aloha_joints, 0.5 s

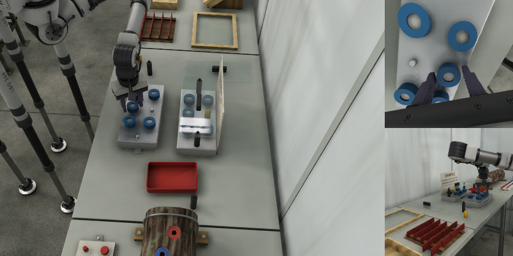R joints -61 104 95 140 85 76 -35, 546 -44 64, 0 1 -100, -68 -73 0, 50. Torso joints 629. Base. Camera 988 -749 968, -18 60 -78, 94 34 4
[-1.067, 1.808, 1.664, 2.452, 1.489, 1.335, -0.613, 0.45, 0.629, 0.000, 0.000, 0.000]

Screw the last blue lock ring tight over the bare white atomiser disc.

[-1.069, 1.836, 1.674, 2.451, 1.472, 1.303, -1.493, 0.45, 0.629, 0.000, 0.000, 0.000]
